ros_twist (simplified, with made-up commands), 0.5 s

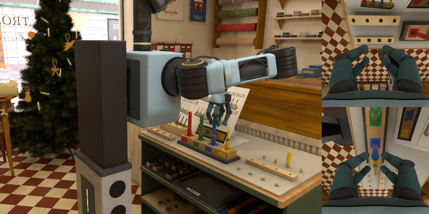R 399 -53 159, 0 0 -100, 100 2 0, 24, tips 19 -20 131, 19 20 131, -19 20 131, -19 -20 131. L 371 281 195, 0 -1 -100, 0 -100 1, 30, tips 18 23 131, 19 -23 131, -19 -23 131, -19 23 131. Base. Camera -482 -801 481, 59 77 -23, 79 -61 1

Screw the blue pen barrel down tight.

right_twist: {linear: {x: 0.023, y: 0.016, z: -0.001}, angular: {x: 0.00, y: 0.01, z: 1.54}}
right_gripper: {position: 0.024}
right_thumb: {thumb_x: 0.000, thumb_y: 0.000, thumb_z: 0.000}
right_index: {index_x: 0.000, index_y: 0.000, index_z: 0.000}
right_middle: {middle_x: 0.000, middle_y: 0.000, middle_z: 0.000}
right_ring: {ring_x: 0.000, ring_y: 0.000, ring_z: 0.000}
left_twist: {linear: {x: 0.000, y: 0.000, z: 0.000}, angular: {x: 0.00, y: 0.00, z: 0.00}}
left_gripper: {position: 0.030}
left_thumb: {thumb_x: 0.000, thumb_y: 0.000, thumb_z: 0.000}
left_index: {index_x: 0.000, index_y: 0.000, index_z: 0.000}
left_middle: {middle_x: 0.000, middle_y: 0.000, middle_z: 0.000}
left_ring: {ring_x: 0.000, ring_y: 0.000, ring_z: 0.000}
cmd_vel: {linear: {x: 0.000, y: 0.000}, angular: {z: 0.000}}
